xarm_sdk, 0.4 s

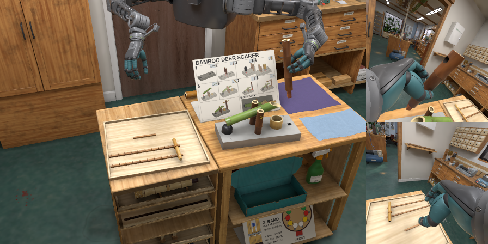R 679 64 1037, 6 31 -95, 100 5 8, 48, tips 15 15 124, 21 78 126, 4 78 125, -13 79 121. L 386 602 1070, 65 -57 -51, -72 -67 -17, 26, tips 14 -27 125, 23 -68 125, 6 -68 125, -10 -44 55. Base. Camera 1784 930 1786, -70 -42 -58, -51 86 -2
right.set_servo_cartesian([678.8, 64.4, 1037.4, 175.4, -17.7, 94.2])
right.set_gripper_position(423)
right.move_thumb(15.1, 15.2, 124.4)
right.move_index(21.4, 78.0, 125.6)
right.move_middle(4.2, 77.9, 125.3)
right.move_ring(-12.9, 78.8, 121.4)
left.set_servo_cartesian([385.7, 602.0, 1069.5, -161.3, -57.6, -63.2])
left.set_gripper_position(233)
left.move_thumb(13.7, -26.7, 124.6)
left.move_index(23.4, -67.6, 125.3)
left.move_middle(5.9, -68.5, 125.2)
left.move_ring(-9.9, -43.5, 55.2)
base.move(0.0, 0.0, 0.0)

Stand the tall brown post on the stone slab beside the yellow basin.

right.set_servo_cartesian([679.0, 64.5, 1037.4, 175.3, -17.7, 94.2])
right.set_gripper_position(421)
right.move_thumb(15.2, 14.7, 124.4)
right.move_index(21.4, 77.8, 125.6)
right.move_middle(4.2, 77.8, 125.2)
right.move_ring(-12.8, 79.0, 121.4)
left.set_servo_cartesian([354.3, 637.7, 984.4, -174.2, -64.8, -45.4])
left.set_gripper_position(101)
left.move_thumb(15.7, -48.7, 118.3)
left.move_index(22.8, -57.6, 122.5)
left.move_middle(5.5, -58.3, 121.5)
left.move_ring(-9.9, -43.6, 55.3)
base.move(-0.1, 0.0, 0.0)
